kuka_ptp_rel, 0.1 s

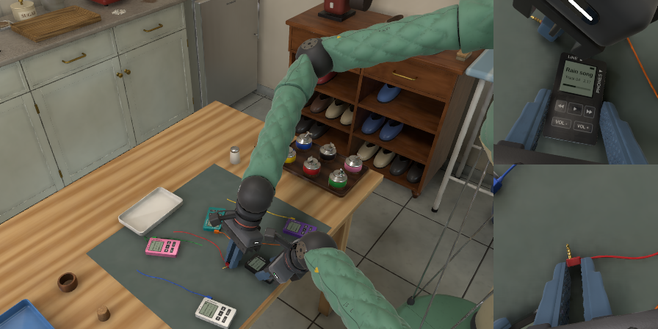R joints 69 20 -98 91 -126 60 44, 784 103 797, 29 21 -93, 59 -81 0, 13. L joints 51 51 -84 115 32 -47 -139, 690 127 801, 49 -38 -79, -61 -80 0, 49. Torso joints 770. Camera 702 814 1688, 4 -78 -63, -100 -5 -1

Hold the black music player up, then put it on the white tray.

R: PTP_REL {A1 0.20, A2 0.17, A3 0.11, A4 0.22, A5 0.20, A6 0.16, A7 -0.09}
R: GRIP(0.0)
L: GRIP(39.3)
